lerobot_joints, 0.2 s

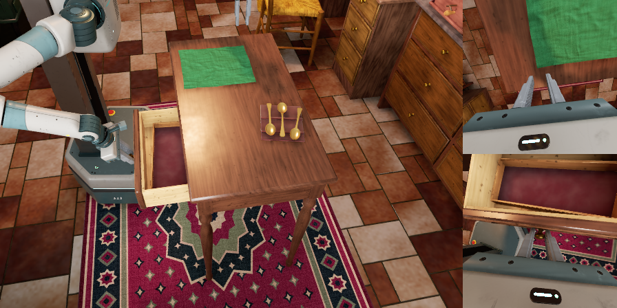R joints 82 125 -119 135 84 -40 -4, 218 -490 44, 31 29 -90, 16 -96 -25, 27. L joints 98 26 -91 89 97 -92 -18, 648 110 248, 0 0 -100, -99 -15 0, 33. Torso joints 568. Base. Camera 546 -1385 1122, 3 64 -76, 100 -2 2
{"right_j1.pos": 81.7, "right_j2.pos": 125.4, "right_j3.pos": -119.3, "right_j4.pos": 134.7, "right_j5.pos": 84.4, "right_j6.pos": -40.4, "right_j7.pos": -4.4, "right_grip.pos": 21, "left_j1.pos": 98.2, "left_j2.pos": 26.0, "left_j3.pos": -91.2, "left_j4.pos": 89.5, "left_j5.pos": 97.2, "left_j6.pos": -92.4, "left_j7.pos": -17.7, "left_grip.pos": 26, "t1.pos": 568.1, "forward.pos": 0.0, "left.pos": 0.0, "turn_left.pos": 0.0}

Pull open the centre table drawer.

{"right_j1.pos": 81.5, "right_j2.pos": 125.9, "right_j3.pos": -119.4, "right_j4.pos": 135.2, "right_j5.pos": 83.4, "right_j6.pos": -40.7, "right_j7.pos": -3.8, "right_grip.pos": 39, "left_j1.pos": 98.2, "left_j2.pos": 26.0, "left_j3.pos": -91.2, "left_j4.pos": 89.5, "left_j5.pos": 97.2, "left_j6.pos": -92.4, "left_j7.pos": -17.6, "left_grip.pos": 26, "t1.pos": 568.1, "forward.pos": -0.1, "left.pos": 0.0, "turn_left.pos": 0.0}
